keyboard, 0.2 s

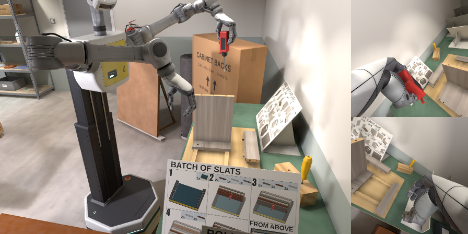R 4 400 852, -15 99 7, 95 17 -27, 39, tips 14 23 134, 24 79 135, 7 78 135, -12 79 131. L 258 253 1377, -1 100 -4, -81 2 59, 35, tips 14 -24 134, 25 -75 135, 7 -75 135, -11 -65 130. Base. Camera 1509, -1 45 89, 100 3 0

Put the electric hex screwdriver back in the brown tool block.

L> x15 B 44 -7 -5.4
